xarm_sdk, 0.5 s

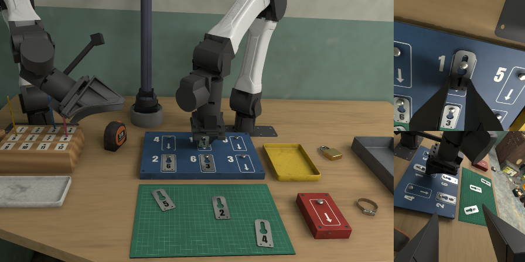R 252 -42 175, 19 83 -53, 81 18 56, 75. L 172 164 32, -1 0 -100, -1 100 0, 29. Camera 929 66 478, -87 9 -48, 7 100 5
right.set_servo_cartesian([251.6, -42.3, 174.8, 133.0, -39.4, 136.7])
right.set_gripper_position(850)
left.set_servo_cartesian([172.2, 163.9, 32.2, 179.7, -0.8, -179.3])
left.set_gripper_position(328)

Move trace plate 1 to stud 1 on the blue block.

left.set_servo_cartesian([182.9, 164.1, 32.2, 180.0, -0.9, -179.5])
left.set_gripper_position(272)
